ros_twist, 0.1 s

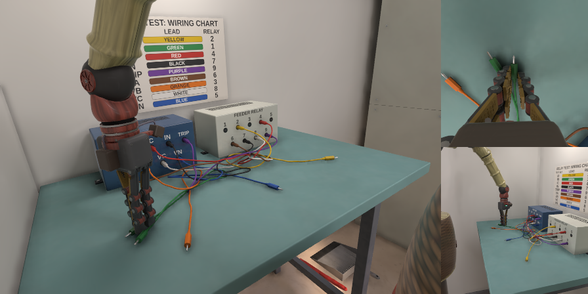R 587 226 22, -1 -1 -100, 94 35 -1, 11. Base. Camera 138 338 309, 76 -56 -32, -61 -79 -7

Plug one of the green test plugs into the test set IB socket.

twist: {linear: {x: 0.013, y: 0.019, z: 0.051}, angular: {x: -0.04, y: 0.03, z: -0.01}}
gripper: {position: 0.000}
cmd_vel: {linear: {x: 0.000, y: 0.000}, angular: {z: 0.00}}
